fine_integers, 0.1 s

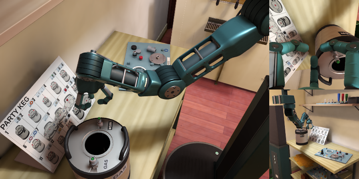R 570 174 1061, 0 0 -100, -56 83 0, 29, tips 0 -22 136, 20 12 136, -19 11 136. Base. Camera 321 665 1705, 14 -67 -73, -98 -20 0
57013,17378,106129,-9161,30038,-31,2860,0,-2242,13598,2006,1158,13623,-1925,1111,13608,0,0,0

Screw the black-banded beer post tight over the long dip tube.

57207,11598,103268,-8387,30262,-81,2809,0,-2236,13598,1964,1176,13609,-1880,1081,13602,-4,1,3
